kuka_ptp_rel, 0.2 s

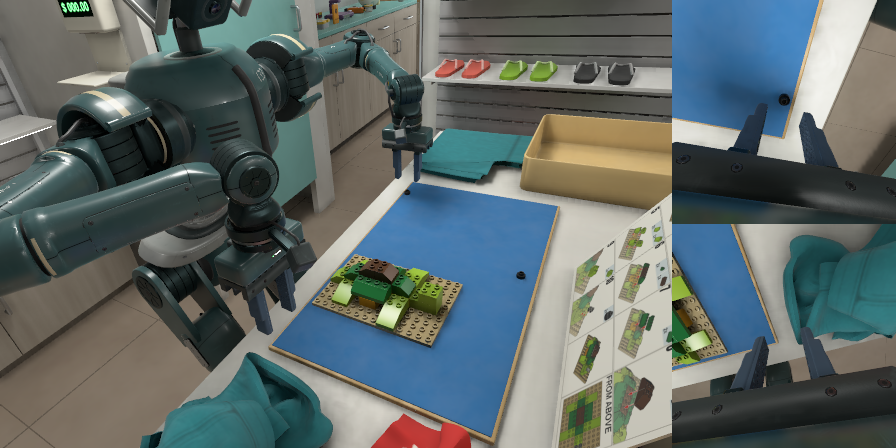R joints 97 67 -91 128 -85 93 -115, 351 -252 142, 1 0 -100, -6 -100 0, 38. L joints 96 90 -107 135 -98 82 -45, 293 343 63, 1 0 -100, -100 0 -1, 38. Torso joints 343. Base. Camera 668 -559 543, -47 70 -53, 86 51 -9

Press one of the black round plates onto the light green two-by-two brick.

L: PTP_REL {A1 -0.03, A2 -0.11, A3 0.00, A4 0.08, A5 -0.20, A6 0.10, A7 0.13}
